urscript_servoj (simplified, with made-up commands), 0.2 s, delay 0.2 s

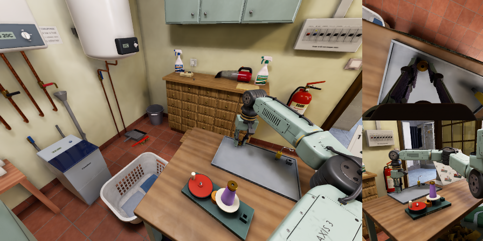R joints 36 100 -89 77 99 -93 20, 830 32 870, 1 0 -100, 36 -93 0, 25. Torso joints 607. Base. Camera 233 43 1355, 72 40 -57, 49 -87 0
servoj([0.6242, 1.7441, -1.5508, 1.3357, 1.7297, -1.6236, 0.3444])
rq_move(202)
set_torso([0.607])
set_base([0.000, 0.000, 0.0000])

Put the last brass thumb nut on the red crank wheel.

servoj([0.6227, 1.7485, -1.5450, 1.3312, 1.7330, -1.6312, 0.3340])
rq_move(214)
